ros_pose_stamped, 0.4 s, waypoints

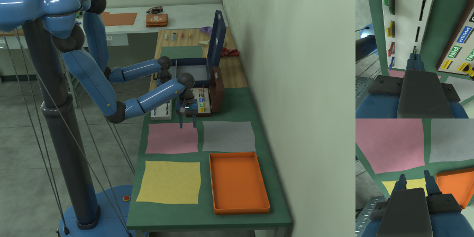R 488 -79 142, 0 0 -100, 100 1 0, 50. L 377 256 72, 0 1 -100, 100 0 0, 4. Base. Camera 505 -1400 1070, -4 83 -56, 100 1 -5
right_pose: {position: {x: 0.4885, y: -0.0790, z: 0.1418}, orientation: {x: -0.705, y: -0.710, z: -0.003, w: 0.001}}
right_gripper: {position: 0.0497}
left_pose: {position: {x: 0.3768, y: 0.2561, z: 0.0719}, orientation: {x: -0.707, y: -0.707, z: -0.003, w: 0.001}}
left_gripper: {position: 0.0040}
base: {forward: 0.0000, left: 0.0000, turn_left: 0.000}

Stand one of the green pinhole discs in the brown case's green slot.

right_pose: {position: {x: 0.4886, y: -0.0790, z: 0.1417}, orientation: {x: -0.704, y: -0.710, z: -0.003, w: 0.001}}
left_pose: {position: {x: 0.4098, y: 0.2594, z: 0.1073}, orientation: {x: -0.707, y: -0.707, z: -0.003, w: 0.001}}
left_gripper: {position: 0.0050}
base: {forward: 0.0000, left: 0.0002, turn_left: 0.000}
